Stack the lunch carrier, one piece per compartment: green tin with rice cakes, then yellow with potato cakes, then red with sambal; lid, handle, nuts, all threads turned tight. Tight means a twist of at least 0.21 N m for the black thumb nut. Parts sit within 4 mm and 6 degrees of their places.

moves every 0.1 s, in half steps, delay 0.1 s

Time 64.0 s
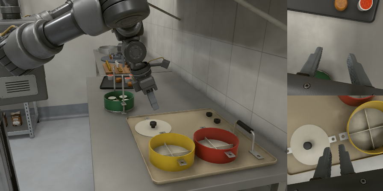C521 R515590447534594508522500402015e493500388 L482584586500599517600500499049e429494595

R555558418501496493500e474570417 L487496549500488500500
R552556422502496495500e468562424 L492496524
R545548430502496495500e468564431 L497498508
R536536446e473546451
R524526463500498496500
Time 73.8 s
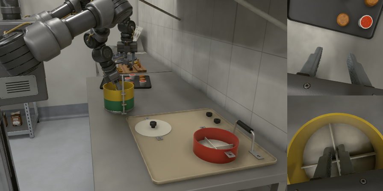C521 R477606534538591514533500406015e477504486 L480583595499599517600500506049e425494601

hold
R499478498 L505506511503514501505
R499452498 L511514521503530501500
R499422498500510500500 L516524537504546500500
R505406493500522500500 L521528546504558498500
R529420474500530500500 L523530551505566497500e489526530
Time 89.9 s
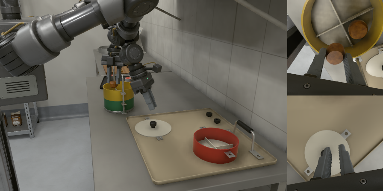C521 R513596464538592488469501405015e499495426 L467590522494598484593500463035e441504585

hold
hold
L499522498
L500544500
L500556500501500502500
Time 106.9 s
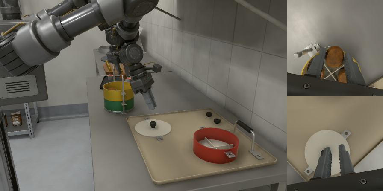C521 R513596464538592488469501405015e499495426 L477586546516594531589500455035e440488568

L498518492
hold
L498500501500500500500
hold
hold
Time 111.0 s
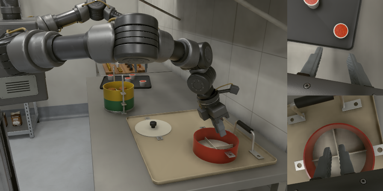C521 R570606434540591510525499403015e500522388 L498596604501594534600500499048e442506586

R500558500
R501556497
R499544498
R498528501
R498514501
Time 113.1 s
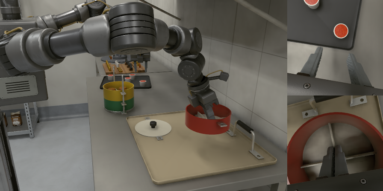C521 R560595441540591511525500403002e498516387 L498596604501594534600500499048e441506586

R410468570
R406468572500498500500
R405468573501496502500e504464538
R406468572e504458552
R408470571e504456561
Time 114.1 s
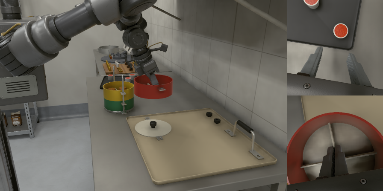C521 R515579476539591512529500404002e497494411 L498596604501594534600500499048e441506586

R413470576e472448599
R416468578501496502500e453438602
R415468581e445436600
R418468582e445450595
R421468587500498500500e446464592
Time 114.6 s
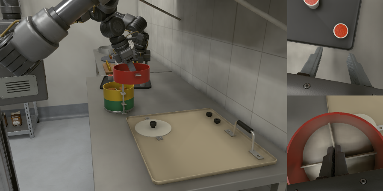C521 R493572496539591513531500405002e488479437 L498596604501594534600500499048e442506586

R430468587e446474588
R432470592500496500500e445480586
R437474597e444486584
R440496595e449502586
R446522588501498502500e457520589
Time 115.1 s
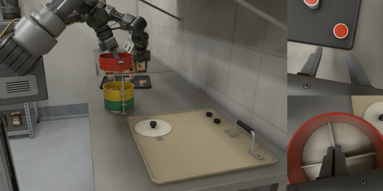C521 R475565520539591513532500405002e473472460 L498596604501594534600500499048e441506586

R462556562e479538578
R480578535
R493574513
R499552503
R499524498
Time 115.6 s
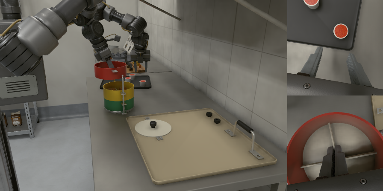C521 R468580531538592514533500406002e468482478 L498596604501594534600500499048e441506586

hold
hold
hold
hold
R512498501
R522498504
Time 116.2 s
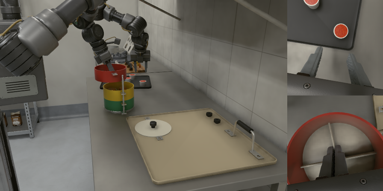C521 R468582531538592514533500406002e469484480 L498596604501594534600500499048e441506586

R530500507
R531500509
R529500508
R521498507
R513498503
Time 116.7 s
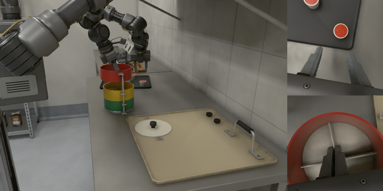C521 R475582533538592514533500406002e472486478 L498596604501594534600500499048e441506586

hold
hold
hold
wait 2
R498502501499500498500
R496506502
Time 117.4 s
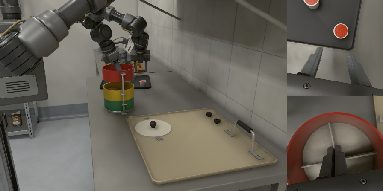C521 R477582534538591514533500406002e473486478 L498596604501594534600500499048e441506586

R496510502
R498510501
R499510498
R499510498
R499510498
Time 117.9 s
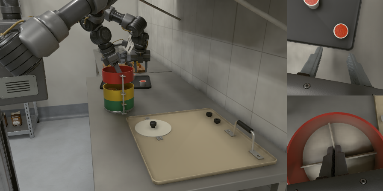C521 R476585534539591513533500406002e473488479 L498596604501594534600500499048e441506586

R500510500
R500510500
R500508500
R499504498
hold
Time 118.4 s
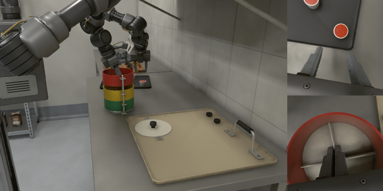C521 R476588534539591514533500406002e473490481 L498596604501594534600500499048e441506586

R497500499
hold
hold
R500506500
R500516500e500506504
R500522500e503510505
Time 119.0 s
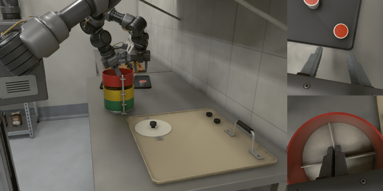C521 R476589534539591513533500406002e473490481 L498596604501594534600500499048e441506586

R500520500501500502513e504510504
Re504508503
R499502498
hold
hold
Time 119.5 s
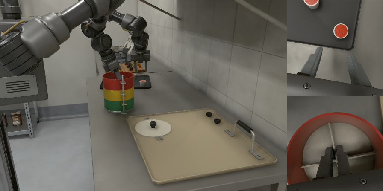C521 R476593534538591514533500406015e474492482 L498596604501594534600500499048e441506586

hold
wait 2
R500478500 L488510515496506500506
R501454497502502499500 L476520537489514501500e467514564
R512430489502518499500 L459532561481524503500e446528597
R524422477500536500500 L449540577475530504500e432544610
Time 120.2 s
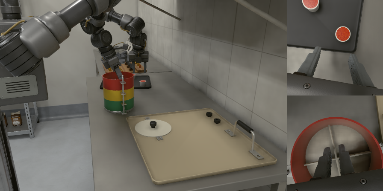C521 R477587533538591514532501405015e473490480 L495598608502595530600500493054e439507592

R552444456497538499500 L443546587473534505500e431548602
R571478437500530500500 L444546584474534506500e440548580
R582500418500524500500 L448544578477532507500e451542558
R579506408500520500500 L454536568479530508500e466540540
R566506404500520500500 L464526552485522505500e484534522
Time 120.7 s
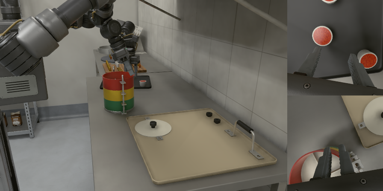C521 R492578519541591503505501400015e477483469 L481610629502600507594501465054e423518614

R553504401500520500500 L472518537489514505500e494524510
R543504395500522500500 L483510520495508503500e499512503
R540504392500520500500 Le497508504
R536504390498520501500
R532504390498520501500
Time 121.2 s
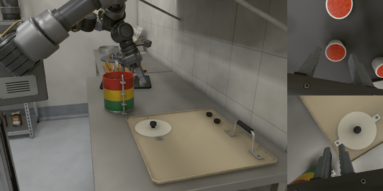C521 R505579493540591496487501401015e487483448 L476613636500600500590500456054e421524617

R528512392499520498500e518504419
R527520394499520498500e517510422
R523540412500518500500e521526440
R516556434498512501500
R511556463498506501500
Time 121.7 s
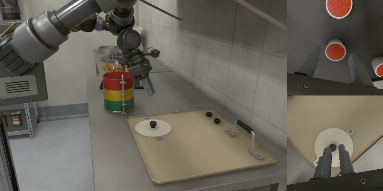C521 R512585467539591489471501404015e493486428 L476613636500600500590500456054e421524617

R504542485 L501500502
R499522498500502500500
hold
hold
hold
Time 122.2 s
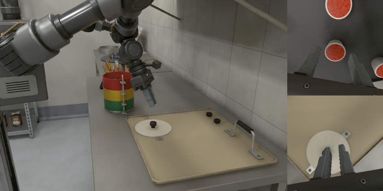C521 R512593464539591488468500405015e497492427 L476613636500600500590500456054e421524617

hold
L500514500
R500500500 L500528500
L500532500
L500526500
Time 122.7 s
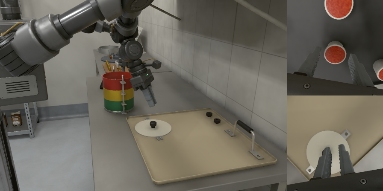C521 R513593464539591488469500405015e497492427 L477617636500600500590500456054e421526617

L500514500
hold
hold
L500500500500500500485
L500500500
hold
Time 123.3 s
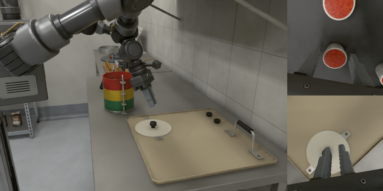C521 R513593464539591488468500405015e497492427 L477619636500600500590500456054e422528617

hold
hold
hold
L500476500
L500452500
L499420498
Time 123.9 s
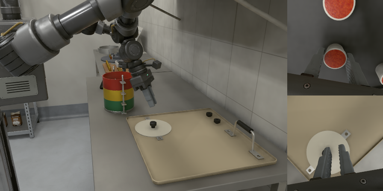C521 R513593464538591488468500405015e497492427 L477618636499600500590501456041e421527617

L499402494
L500392482
L503398465500500500500e486430489
R500500500 L504416437e487432487
L505436417e487438484
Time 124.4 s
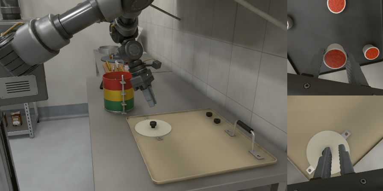C521 R513593464538591488468500405015e497492427 L477595633500600500590500456041e418512616

L506458401e495452482
L507474394e503460479
L508482391e509470478
L508484391e513480478
L507484389e519486475
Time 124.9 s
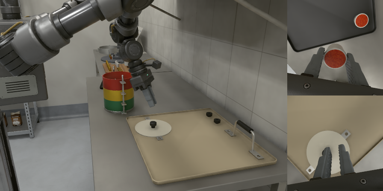C521 R513593464538591488468500405015e497492427 L478584608500600501590500456041e418500611

L507484389499498498500e520474465
L505482390e523466457
L503482391e525472456
L500482390e528482457
L499484391e528486454
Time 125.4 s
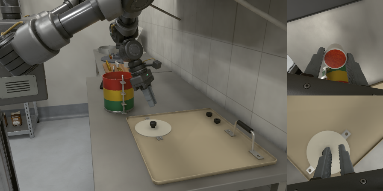C521 R513593464539591488468500405015e497492427 L480580580501600501590500457041e424494602

L494484391e529486452
L490484391e529486452
L483484392e527486451
L479484392e524486450
L471484394e521486449
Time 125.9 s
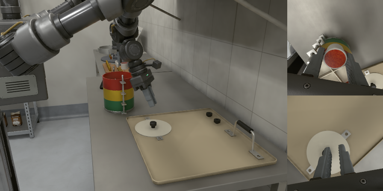C521 R513593464539591488468500405015e497492427 L478576552501600501590500457041e431490590

L464486397e518486451
L461496405e519492453
L465508417e520500456
L476520443
L487526471498500501500
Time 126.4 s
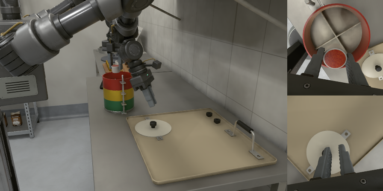C521 R513593464539591488468500405015e497492427 L469574525501600501590500457041e438488575

L495518491
hold
hold
hold
hold
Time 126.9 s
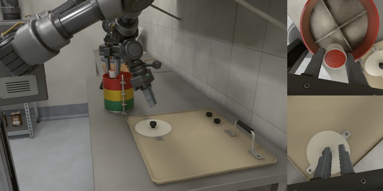C521 R513593464538591488468500405015e497492427 L468578523500600500590500457041e439490575

L501522502
L499544503
L499552503
L500546500
L499538498
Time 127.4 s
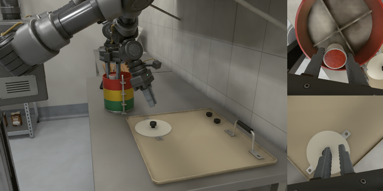C521 R513593464538591488468500405015e497492427 L467584523500600500590500457041e441494575

L497526499500500500508
L498514501
hold
L500500500
hold
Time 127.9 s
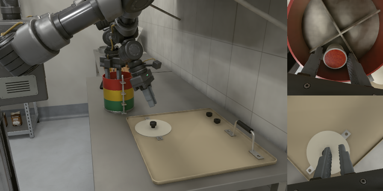C521 R513593464538591488468500405015e497492427 L467590523500600500590500457049e443499575

hold
L500478500
L501452502500502500500
L504428507504520498500
L505420518507538496505e463432494
L516446550508542494500
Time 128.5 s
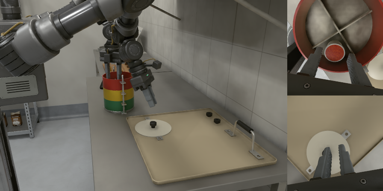C521 R513593464538591488468500405015e497492427 L468582524501600501588500452049e440493575

L529482584506536495500
L536508607505530497500
L538518611504524498500
L538520606503522496500
L536520603503520496500
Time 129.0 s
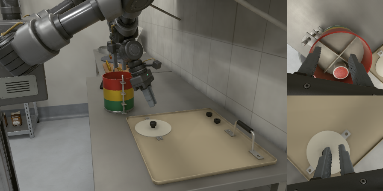C521 R513593464538591488469500405015e497492427 L475577544505600505569500428054e433488585

L534520604503520496500e478512545
L535520605504520496500e480512539
L538520606504522496500
L537520604503522496500
L537520604503520496500
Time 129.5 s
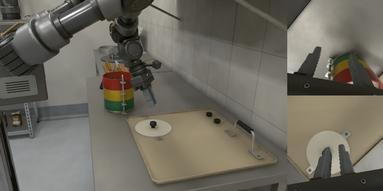C521 R513593464539591488468501405015e497492427 L484582570509599506555500417054e428492597

L537520604503520496500
L535520601502522495500
L536520603502522495500e499536525
L538524602504520494500e504548525
L534534599503520496500e510556520
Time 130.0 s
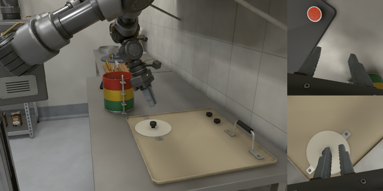C521 R513593464539591488469501405015e497492427 L494587597513599505538499408054e426500604

L531552588503518496500e514564515
L526570570503514496500e519572511
L518586545501510497500
L510588524
L505570509
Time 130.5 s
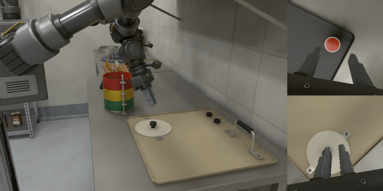C521 R513593464539591488469500405015e497492427 L501602618516599504525500403054e429516608

L503546501
L501522497
hold
hold
hold
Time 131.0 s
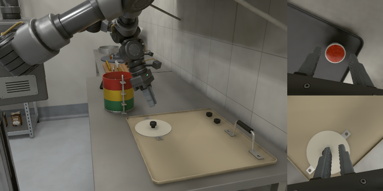C521 R513593464539591488468500405015e497492427 L501613619517599504524500403054e431524608

L502512499
L501524497
L501530497
L500524500
L500516500
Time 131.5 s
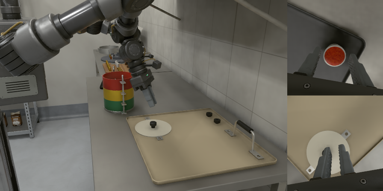C521 R513593464538591488468500405015e497492427 L502618619517599504524500403054e432527607

hold
hold
L498498501502500499485
hold
L500500500
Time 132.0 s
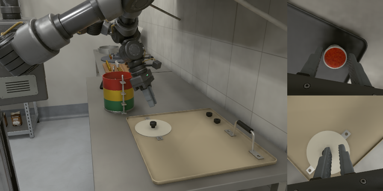C521 R513593464538591488468500405015e497492427 L501619619517598505524500403043e432528607

hold
hold
hold
L500476500
L500448500
L500414500
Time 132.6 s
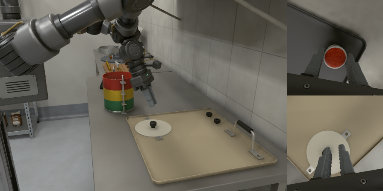C521 R513593464538591488468500405015e497492427 L502616619517598505524500403041e432527608

L499396498498502501500
L499384498498512501500
L499384494500520500500
L493396472500526500500
L487412444500528500500e479442495
